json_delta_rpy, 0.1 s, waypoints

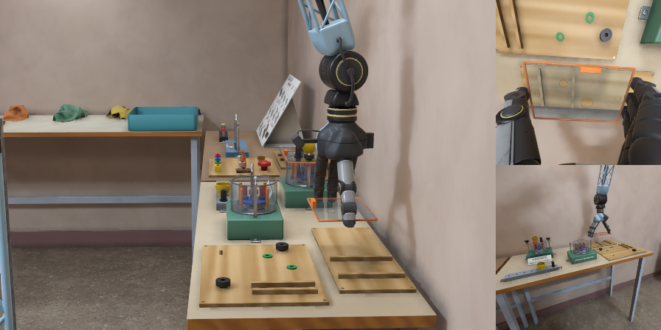R 624 -381 115, 0 -1 -100, 26 96 -1, 152, tips 0 -99 172, 30 97 174, 0 97 175, -30 97 175. Camera 4 -1648 484, 31 93 -20, 95 -31 0

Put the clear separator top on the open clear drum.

{"arm": {"position": {"x": -11.5, "y": 35.0, "z": 12.5}, "rotation": {"roll": 0.6, "pitch": 0.2, "yaw": -0.7}, "thumb": {"thumb_x": 0.0, "thumb_y": 15.5, "thumb_z": 6.4}, "index": {"index_x": 0.0, "index_y": -6.8, "index_z": 2.8}, "middle": {"middle_x": 0.0, "middle_y": -8.1, "middle_z": 3.8}, "ring": {"ring_x": 0.0, "ring_y": -6.5, "ring_z": 2.7}}}
